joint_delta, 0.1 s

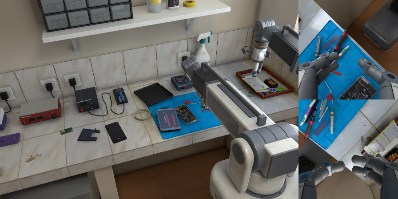R joints 3 98 145 0 -98 42, 609 -199 182, 0 0 -100, 71 -71 0, 12, tips 0 -15 130, 12 14 131, -12 14 131. L joints 0 88 98 26 -93 -49, 547 63 113, -9 -43 -90, -66 70 -27, 40, tips 0 29 146, 12 -28 147, -12 -28 147. Torso joints 663. Camera -360 583 896, 79 -19 -59, -28 -96 -7

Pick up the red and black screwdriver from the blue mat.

R500500500500500500499t500500500i500500501m500501500 L447503505438511484501t500500500i500500500m500500500
